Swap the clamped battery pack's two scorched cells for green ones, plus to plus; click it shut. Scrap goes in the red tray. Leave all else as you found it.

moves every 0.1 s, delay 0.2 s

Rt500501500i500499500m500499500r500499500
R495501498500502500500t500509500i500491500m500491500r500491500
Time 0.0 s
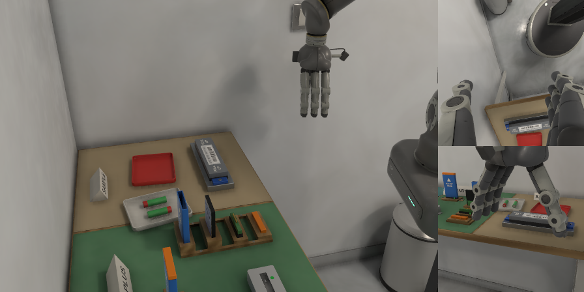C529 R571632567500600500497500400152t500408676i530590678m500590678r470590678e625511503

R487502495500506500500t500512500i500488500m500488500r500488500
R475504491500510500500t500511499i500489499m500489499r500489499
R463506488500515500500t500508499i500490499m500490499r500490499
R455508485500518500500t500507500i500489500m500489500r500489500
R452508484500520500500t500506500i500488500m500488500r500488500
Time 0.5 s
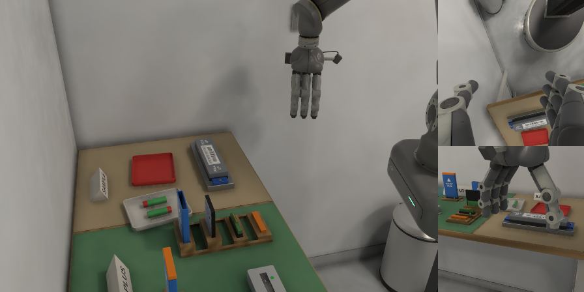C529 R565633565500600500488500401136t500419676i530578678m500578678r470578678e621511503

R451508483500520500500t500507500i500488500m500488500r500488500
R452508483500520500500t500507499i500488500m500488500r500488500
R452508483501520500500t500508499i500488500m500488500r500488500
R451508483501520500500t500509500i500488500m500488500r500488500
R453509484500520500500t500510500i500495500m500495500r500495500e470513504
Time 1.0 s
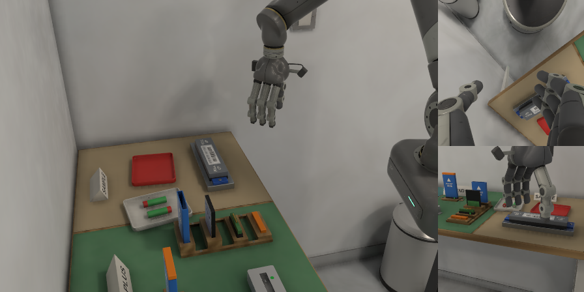C529 R536638556500600500449500414105t500430676i530558678m500558678r470558678e605515506

R454509485500519501500t500511500i500496500m500496500r500496500e471514504
R456509485500519501500t500511500e470514501
R456510484501519501500t500499500i500499500m500499500r500499500e469515498
R458511485501519501500t500507500i500494500m500494500r500494500
R460512487500519500500t500504500i500499500m500499500r500499500
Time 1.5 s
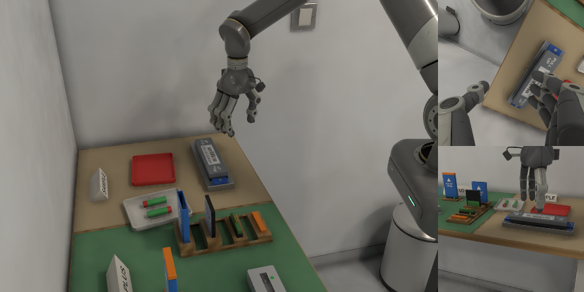C529 R510643547500600500420500440083t500443676i530550678m500550678r470550678e587523508

R467518489500519500500
R476526492501517501500t500503500i500499500m500499500r500499500
R487526496501513501500t500513499i500494500m500494500r500494500
R496523499500507501500t500502500i500501500m500501500r500501500
R500515500500503501500
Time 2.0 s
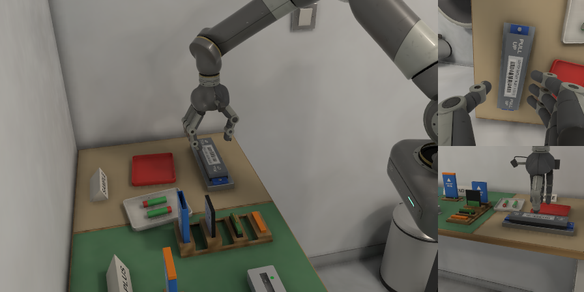C529 R492653541501600500404501470076t500448676i530547678m500547678r470547678e570533506

R501506500
hold
R501500500
Rt500501500i500499500m500499500r500499500
R500504500t500505500i500495500m500495500r500495500
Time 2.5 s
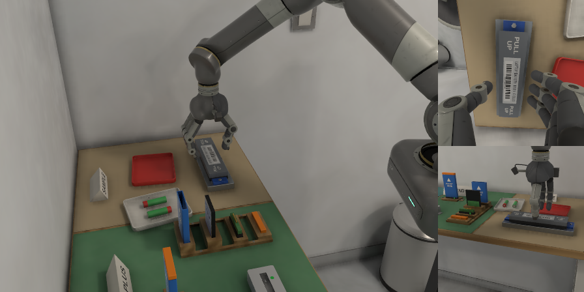C529 R492659540500600500403500475075t500450676i530548678m500548678r470548678e568536507

R500509500
R500513501t500505500i500495500m500495500r500495500
R500514501t500505500i500495500m500495500r500495500
R501511500t500505500i500495500m500495500r500495500
Rt500505500i500495500m500495500r500495500
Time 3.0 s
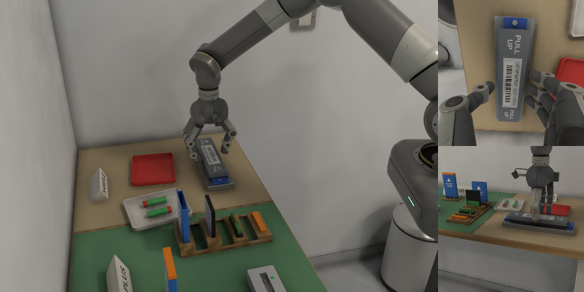C529 R492663541500600500403500475066t500454676i530543678m500543678r470543678e567538508

R500500500t500505500i500495500m500495500r500495500
Rt500505500i500495500m500495500r500495500
Rt500506500i500500499m500499500r500499500
Rt500501500i500499500
Rt500513497i500493499m500493499r500493499
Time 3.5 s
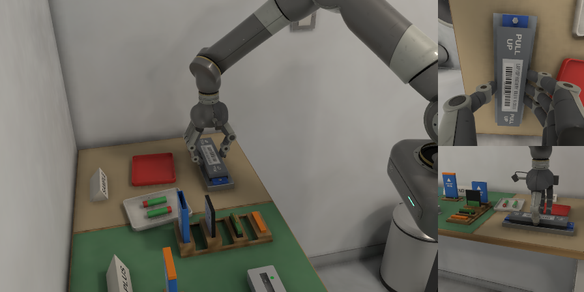C529 R492665541500600500403500475053t500461676i530538678m500537678r470537678e566539509

Rt500524492i500485497m500486497r500486497
Rt500532489i500482496m500481496r500482496
R500497500
R500492500t500531489i500481496m500481496r500481496
R502485500
R507478501
R520484503
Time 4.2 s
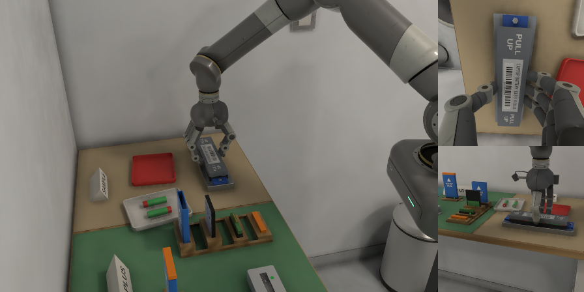C529 R492663541500600500403500475050t500463676i530536678m500536678r470536678e567539509

R536492506
R547499507
R550504508e530484506
R540516506
R526530505
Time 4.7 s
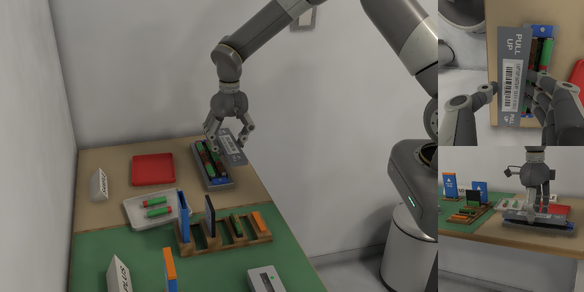C529 R509658544500600500403500475050t500463676i530536678m500536678r470536678e577529508

R512533502
R503526501
R501515500
R500506499
hold
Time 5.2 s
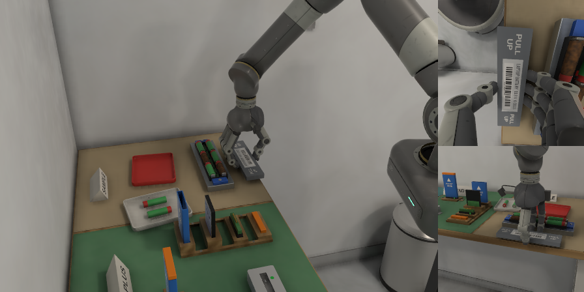C529 R519672545500600500403500475050t500463676i530536678m500536678r470536678e581532513

hold
R500501500t500523493i500487497m500487497r500487497
Rt500507498i500496499m500496499r500496499
R500500500t500499500i500501500m500501500r500501500
Rt500498500i500502500m500502500r500502500
Rt500498500i500504500m500504500r500504500
R499498500t500497500i500505500m500505500r500505500
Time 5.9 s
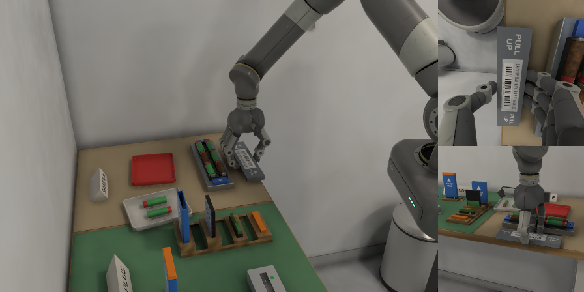C529 R519672545500600500403500475052t500461676i530537678m500536678r470536678e580532513

R500493500t500496500i500505500m500505500r500506500
R500486500i500502500r500503500
R500478499m500501500
R498473499
R486474498
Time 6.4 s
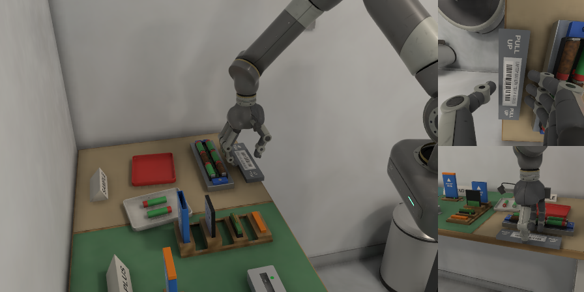C529 R519668545500600500403500475062t500457676i530542678m500542678r470542678e581530512

R473479497
R465489495
R465497495
R472500497
R481500498
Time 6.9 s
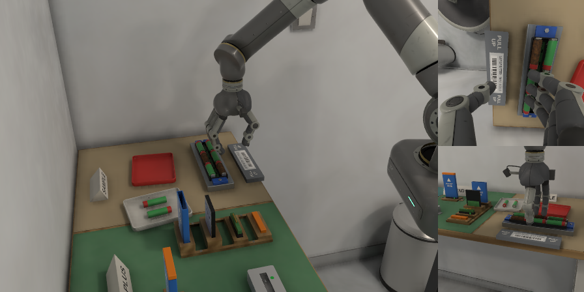C529 R507657543500600500403500475063t500456676i530542678m500542678r470542678e579528508

R491500499
hold
hold
hold
Ri500501500
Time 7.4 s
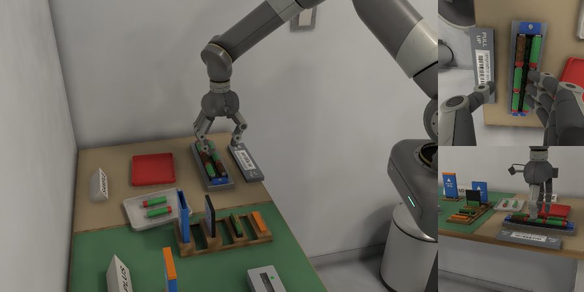C529 R500657543500600500403500475063t500456676i530542678m500542678r470542678e573532508

Rt500493503i500511502m500507502r500511502
Rt500477505i500535501m500523504r500535501
Rt500462503i500562491m500538502r500562491
Rt500460498i500564481m500539498r500564480
Rt500473496i500546478m500526496r500546478
Rt500486496i500521486r500523485
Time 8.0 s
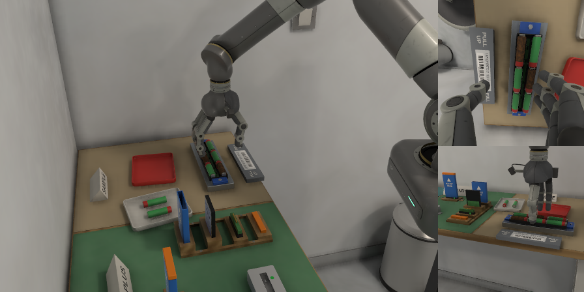C529 R500657543500600500403500475105t500436681i530577680m500565682r470577680e573532508

Rt500494497i500510492r500510493
Rt500496498r500504497
R500500499t500501499m500496500
R500500497500500501500t500511500m500488500
R500500495499500502500
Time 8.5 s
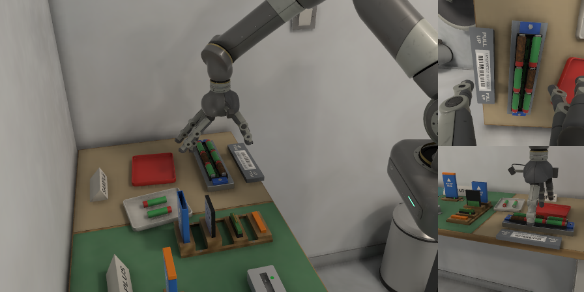C529 R500657543500600500403500475152t500409676i530624657m500590678r470625657e573532508

R500500494499500502500t500510499m500490499
R500500494499500502500t500508499m500490499
R500500493499500502500t500507499m500490499
R500500493500500503500t500506500m500489500
R500500491500500503500t500507500m500488500
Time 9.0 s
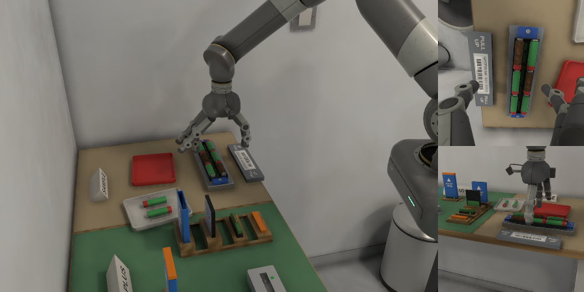C529 R500657541497600499403497475131t500421676i530625657m500575678r470622660e575530508

R500500490499500504500t500507500m500487500
R500501489498500504500t500508500m500488500
R501501488498500504500t500509500m500488500
R500500487499500505500t500509500m500488495e510495502
R501500487499500505500t500509500m500488490
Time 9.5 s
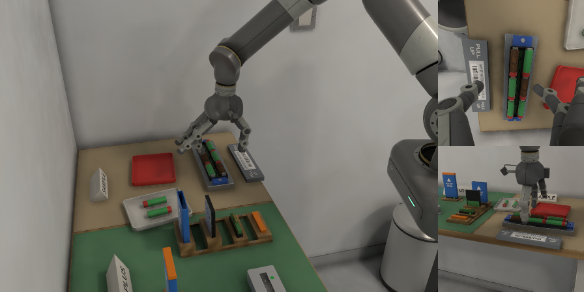C529 R500658535491600498404490475100t500432676i530625657m500555678r470621660e578528507

R501500488499501504500t500509499m500487483
R500501489499500503500t500510500m500488487
R500502492499500503500t500510500m500489493
R500502495499500503500t500512493m500490498
R500502495499500502500t500512488m500487499
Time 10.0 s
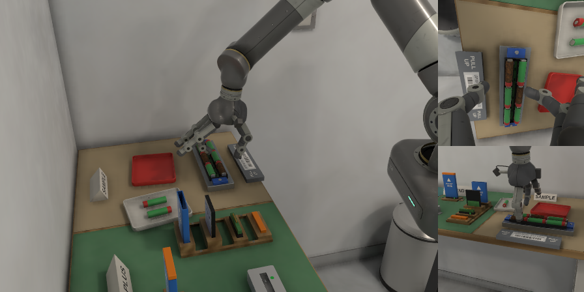C529 R499658528483598496405482476066t500444676i530625657m500534662r470621660e582525507

R500503494499500501500t500512484m500495500
R500503495500500502500t500512488m500495500
R501502496500500502500t500509493m500497500
R501501497t500507497
Rt500505500
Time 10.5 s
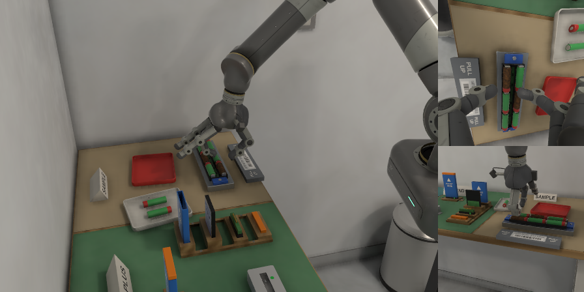C529 R499659525479598495405478476034t500464661i530625657m500522660r470621660e583525508

Rt500505500
Rt500507500
Rt500506500
Rt500505500
R500501500t500500499m500498499
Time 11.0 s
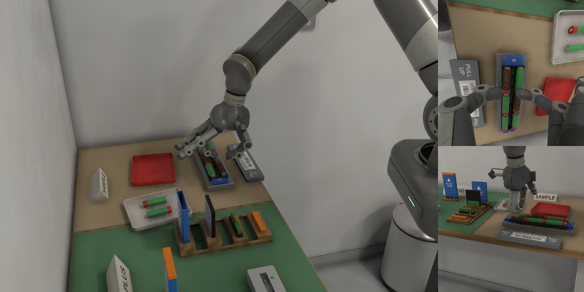C529 R500660525478597495406477476023t500473658i530625657m500519660r470621660e584524508

R500506500t500504498i500495504m500492496r500501499
R499511500t500501499i500499501m500498499r500503497
R499516501t500505499i500496504m500494498r500500499
R500519501t500501501i500502498m500505502r500505496
R500517500r500503497
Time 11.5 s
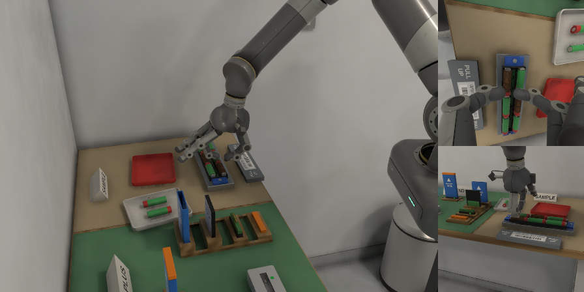C529 R499662525478597495406477476013t500478657i530622659m500514658r470621661e582526508

R500511499m500505502r500503497
R500505499r500505496
Rr500505496
hold
Rt500499502m500501501r500504497
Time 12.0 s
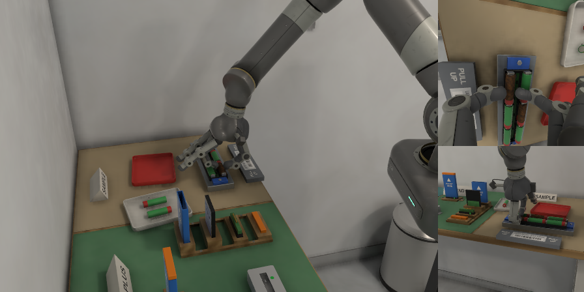C529 R499669525478597495406477476015t500479657i530624657m500518659r470619662e580529510

R500502500m500497501
R500503500t500499501m500496501
R500504500m500495500
R499505500m500495500
R499505500m500500501
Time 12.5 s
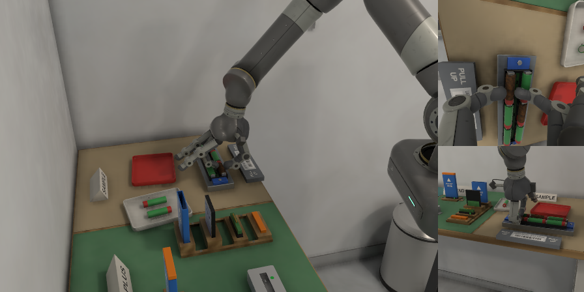C529 R499669525478597495406477476013t500480657i530624657m500516660r470624658e580530510

Rt500506499i500497503m500490495r500499501
Rt500513495i500494505m500480488r500496504
Rt500518491i500493506m500473480r500492507
Ri500492506m500472480r500491507
Rt500518491i500492506m500471480r500492506
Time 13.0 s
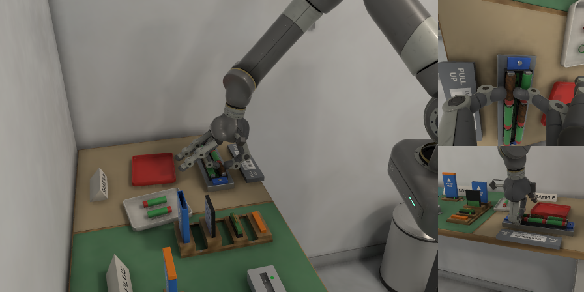C529 R499669525478597495406477476011t500480656i530622659m500514660r470622659e580530511

R499500499i500492506r500492506
R499495499i500492505r500492505
R499488499t500518490i500492505m500471479r500493504
R498481500500502500500t500518489i500492505m500471478r500496502
R493476503500510500500t500518488i500492505m500471477r500495503
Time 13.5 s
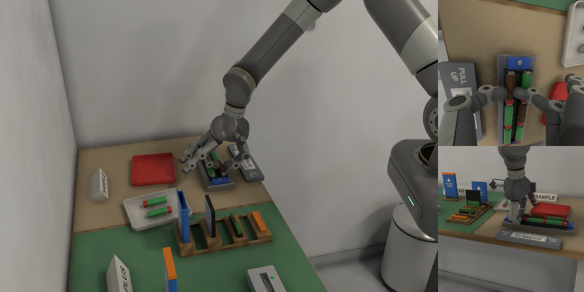C529 R500669525478597495406477476010t500481657i530611667m500514661r470611668e580529510

R482477506500518500500i500491504r500493503
R469484510500525500500
R457491514500529500500i500495502r500496502
R452497516500530499500r500495502
R451499516501529500500
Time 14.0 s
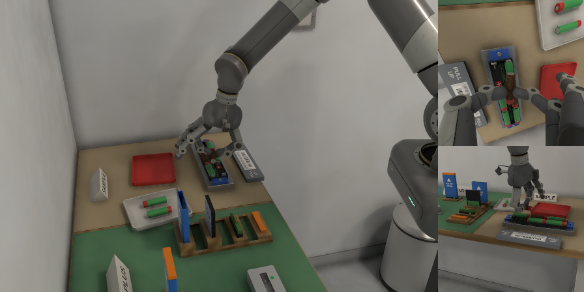C529 R492658528477597500403477501010t500481658i530597675m500514661r470599674e577525503

R452500516501529500500
R452502517501530500500
R455507516501530500500
R459511514501529500500
R469521510501528501500
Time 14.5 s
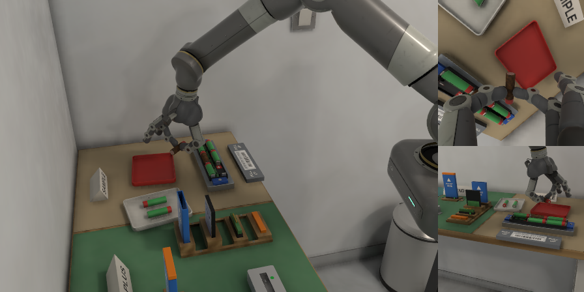C529 R465657537482598511419479554010t500481658i530595676m500514661r470594676e554539494

R481533506501528501500
R492534503501521500500
R498526501501512500500
R500514501501506501500
hold
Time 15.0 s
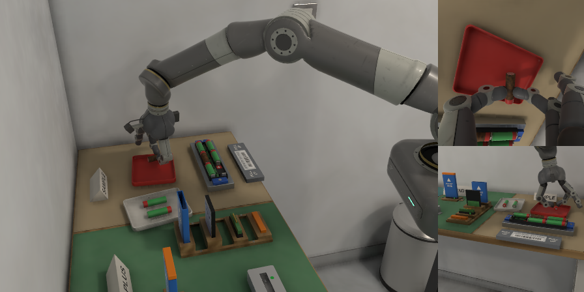C529 R451670542491598518455479587010t500481658i530595676m500514661r470594676e538562488

R500501500
hold
Rt500517490m500473480
Rt500508495m500487492
R500499500t500499500m500500501
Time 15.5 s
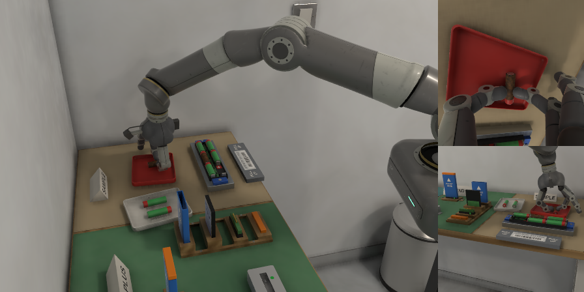C529 R451674542491598520460478589010t500481658i530595676m500514661r470594676e537565487

Rt500498500m500502500
Rt500497500m500503500
R501499500t500496500m500505500
Rt500498500i500511494m500505499r500511494
R500493500500502500500t500501500i500517491m500503499r500520489e502497502
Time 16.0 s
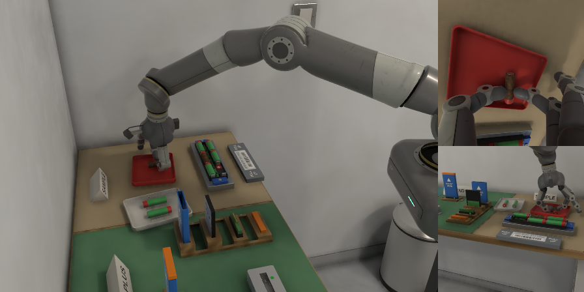C529 R451674542491598520460478589014t500478658i530595676m500516662r470594676e537565487

R500484500500504500500i500517490m500501499
R502477500500513500500i500515490r500514491
R506475499500525500500i500513490r500512491
R511477498500532500500i500510492r500510492
R518482498500535499500i500507495
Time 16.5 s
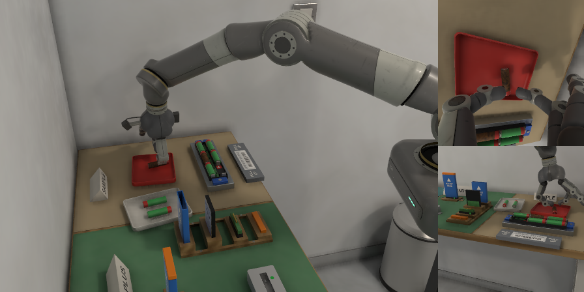C529 R452666542494598521474478594017t500479658i530616664m500519661r470616664e538562487

R524488499500535499500r500503497
R529492499501535499500
R533495498501535499500r500501499
R535497498500536499500
R536500498500535499500
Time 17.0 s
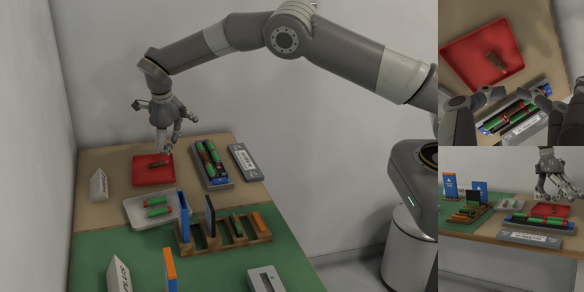C529 R463659541507598521532478592017t500479658i530625657m500519661r470624657e538556480

R536502499500535499500
R534503499500534499500
R530505499500533499500e503495503
R520510499500526499500
R509514500499518499500
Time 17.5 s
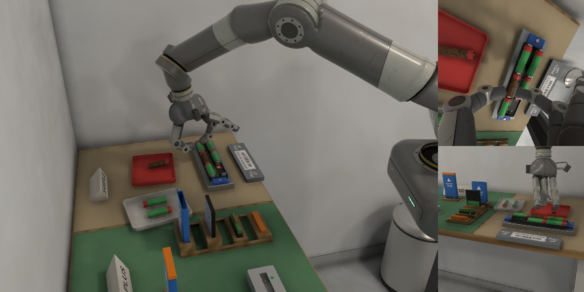C529 R484659540520597511586477546017t500479658i530625657m500519661r470625657e540548477

R502512500499510499500
hold
hold
hold
R501507500
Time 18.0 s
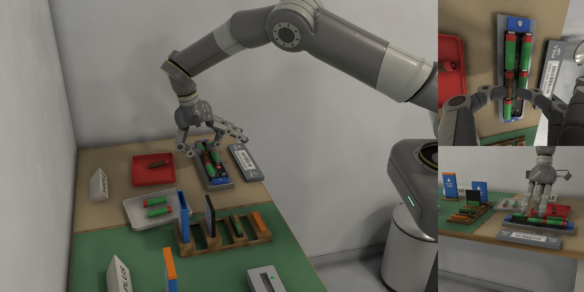C529 R488664540523597505594477523017t500479658i530625657m500519661r470625657e539551479

R502513500
R501514500
R500512500
R500507500
hold
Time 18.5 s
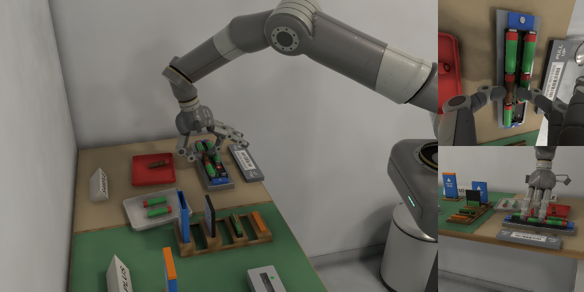C529 R488668540523597505594477524017t500479658i530625657m500519661r470625657e538553480

hold
R501503500t500504501m500495500
hold
R501504500m500495500
R502505500t500501499m500495497r500499501
Rt500507496i500496503m500483490r500496504
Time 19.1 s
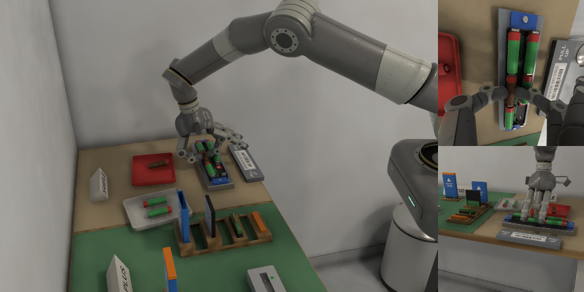C529 R488669540522597505594477524011t500482657i530625657m500516661r470625657e538554480

Rt500514492i500493506m500474482r500493506
Rt500516491i500493506m500471480r500492506
Rt500517490i500492506m500470479r500492506
R502503500i500492506r500492506
R502499500i500492506r500492505
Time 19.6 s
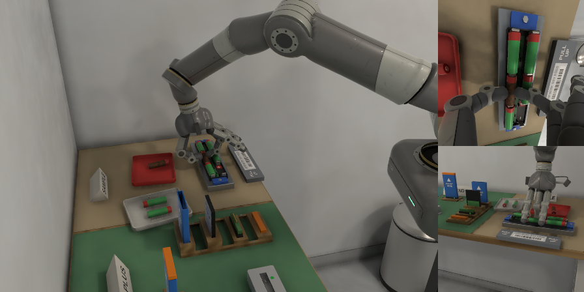C529 R488670540522597506594477524011t500482656i530619662m500516660r470618662e538554480

R502494500i500492505r500492505
R502488500i500492505r500492505
R501482500500498500500i500494504r500492505
R498479499500490500500i500494504r500492505
R494480498500481500500i500496502r500491504
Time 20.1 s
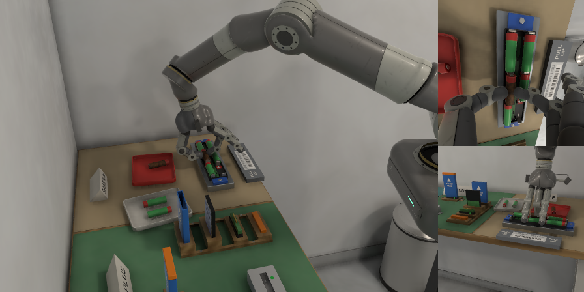C529 R489666540522597505594477524010t500482657i530605671m500515661r470605671e539553479

R486484495500474500500i500499500r500494503
R479491492500469500500
R474496491500467500500i500498501r500498501
R473498491500467500500
R473499491500468500500
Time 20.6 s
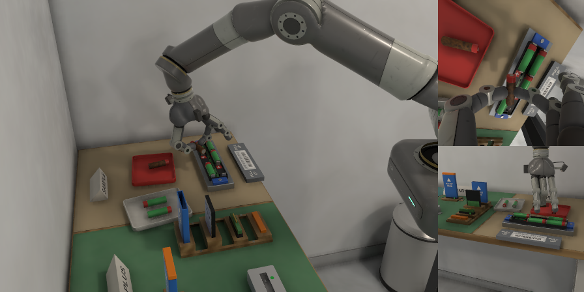C529 R481658538518597514574477563010t500482657i530602673m500515661r470596676e541547476

R472500491500468500500
R471500491500467501500
R472500491500467501500
R473500491499467501500
R473502492499467501500
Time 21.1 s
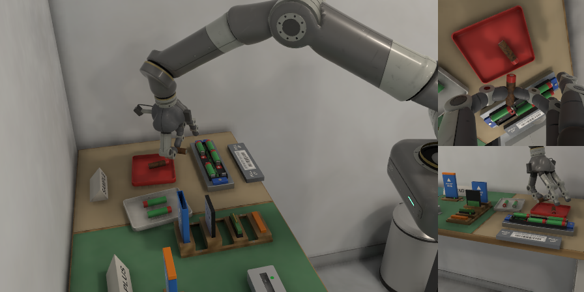C529 R465658533506597522522477595010t500482657i530599675m500515661r470595676e539548475

R476505493500468500500
R479508494500468500500e503506513
R483512495499467501500
R488516497499467501500
R494522499499469500500
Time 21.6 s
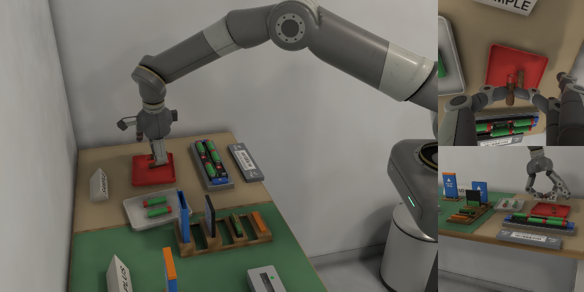C529 R452660529494598521467478592010t500482657i530599675m500515661r470595676e539551479

R499525500499472500500
R501522501500480501500
R501517500500488501500
R500510499500494500500
hold
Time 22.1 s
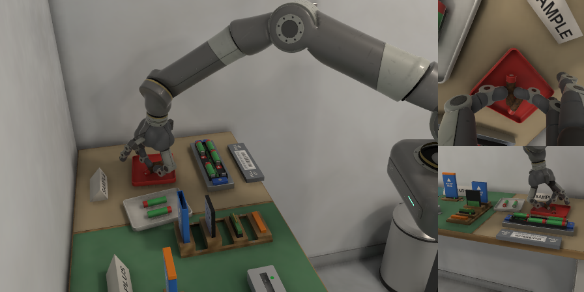C529 R449672528483598513423479560010t500482657i530599675m500515661r470595676e541556488

hold
hold
Rt500514492i500499500m500477484
R500499500t500505498m500491496
Rt500499500i500501500m500501500
R500499500t500498500i500501500m500502500
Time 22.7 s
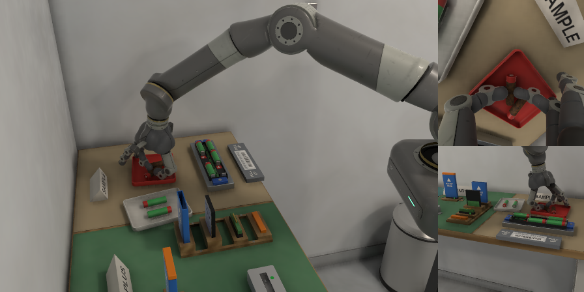C529 R449674528483598513421479557010t500482657i530599675m500515661r470595676e541557489

Rt500496500m500504500
R501497500t500495500m500505500
R501490500499501500500i500512493m500505499r500515492
R500481498499504500500t500498500i500518488r500517491
R501472490497513497500i500517488r500517490
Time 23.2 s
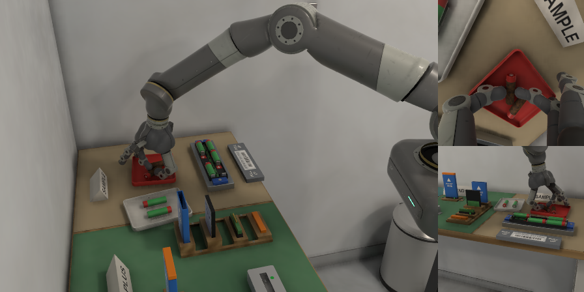C529 R449673528483598513421479557017t500478658i530599675m500518661r470595676e541557489

R504469478495521494500i500513489r500516489
R506477466494524494500i500509493r500513490
R509490455494524494500i500506495r500509492
R510497450494520495500m500499500
R511500449495515497500r500505496
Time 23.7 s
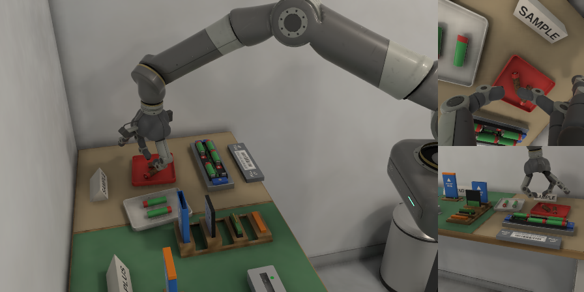C529 R451660519492599510439487578022t500476658i530621660m500522660r470621661e541550483

R511500450497509498500i500504497r500505496
R511501451499505499500
R511504452499502499500i500503497e504486482
R510508458
R506514476
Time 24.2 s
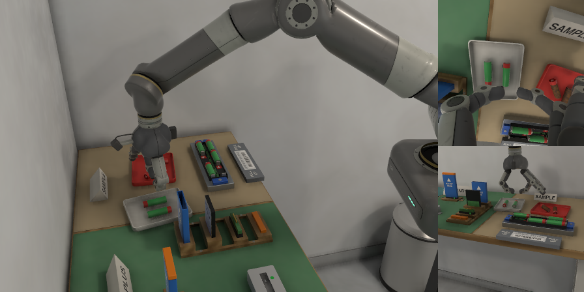C529 R456660491498600504460496592021t500476658i530624658m500521660r470624658e541542469

R501517491
R500512500
R500504501
hold
hold
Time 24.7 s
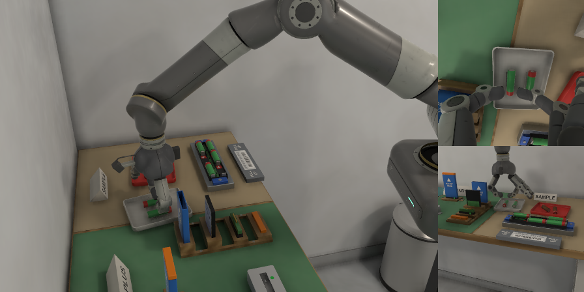C529 R459667479499600503460497592021t500476658i530625657m500521660r470624657e541542465

R500507501
R500513501500501500500
R500515501
R499512500
R500507500
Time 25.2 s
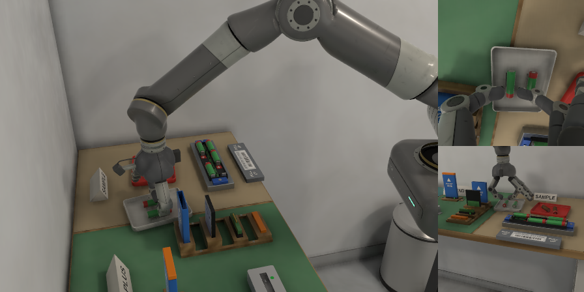C529 R459669479499600503460497592021t500476658i530625657m500521660r470624657e540543466

hold
hold
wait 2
Rt500505500m500495500
R500501500
Rt500505500m500495500
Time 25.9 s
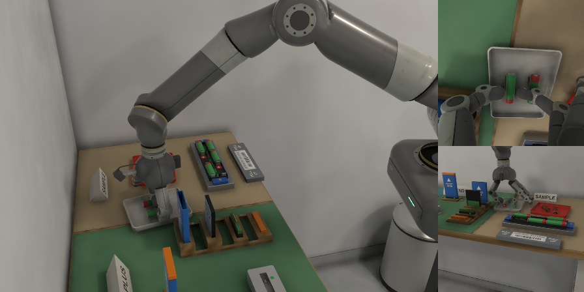C529 R459673480499600503461497592021t500476658i530625657m500521660r470624657e539545466

R500501500t500504500m500495500
Rt500503500m500495500
Rt500498500m500495500
R500501500t500501498i500498502m500495497r500499501
Rt500505497i500493506m500491494r500496504
